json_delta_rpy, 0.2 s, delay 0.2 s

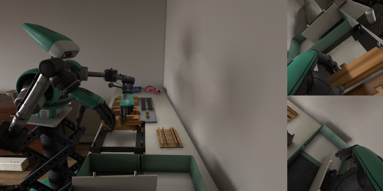R 401 -524 297, -1 0 -100, 100 -2 -1, 96, tips 15 -12 123, 21 106 124, 4 106 125, -13 107 122, -28 104 102. L 470 -148 147, -1 0 -100, 4 100 -1, 28, tips 15 -26 124, 23 -69 125, 6 -69 125, -10 -42 56, -22 -42 51. Base. Camera 541 -1058 566, 4 95 -30, 100 -4 0

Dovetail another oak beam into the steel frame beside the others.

{"left": {"position": {"x": 0.4, "y": 0.1, "z": -4.6}, "rotation": {"roll": -0.2, "pitch": 0.1, "yaw": 0.1}, "grip": 0.14}}
